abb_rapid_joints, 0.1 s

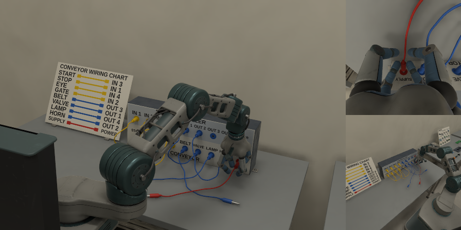R joints 80 -58 52 67 -7 47 -59, 615 -351 852, 26 -2 -97, 72 67 18, 32, tips 0 -27 157, 28 0 157, 0 24 158, -24 0 159. Torso joints 565. Base. Camera -749 -604 1625, 86 33 -38, 37 -93 5
MoveAbsJ [80.4,-57.6,51.6,67.4,-7.1,46.8,-59.2], vmax, fine, tool0;
g_MoveTo 31.9;
Set_thumb [0.0,-27.2,157.2];
Set_index [28.3,0.0,156.9];
Set_middle [0.0,23.6,158.3];
Set_ring [-23.5,0.0,158.8];
Set_torso [564.8];
Set_base [0.0,0.0,0.0];

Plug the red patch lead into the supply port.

MoveAbsJ [82.6,-59.6,50.8,69.6,-8.1,42.9,-58.6], vmax, fine, tool0;
g_MoveTo 31.8;
Set_thumb [0.0,-27.5,157.2];
Set_index [27.9,0.0,157.3];
Set_middle [0.0,23.6,158.1];
Set_ring [-23.8,0.0,158.8];
Set_base [-0.1,0.0,0.0];
